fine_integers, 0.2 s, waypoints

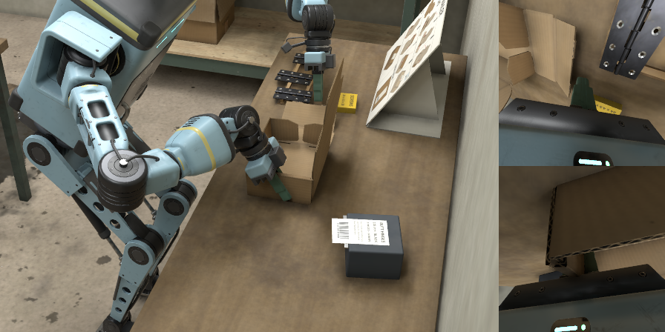R 543 -213 24, 54 4 -84, -6 100 1, 9. L 509 180 47, 17 -40 -90, 0 91 -41, 0. Base. Camera 920 -1525 1119, -27 75 -60, 94 34 0
54266,-21262,2387,-780,25694,336,920,50862,18001,4696,-463,29066,-6169,0,0,0,0

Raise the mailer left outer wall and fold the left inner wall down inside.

54262,-21328,1417,-715,25355,335,667,51056,16982,2203,-243,28441,-8480,33,1,6,1
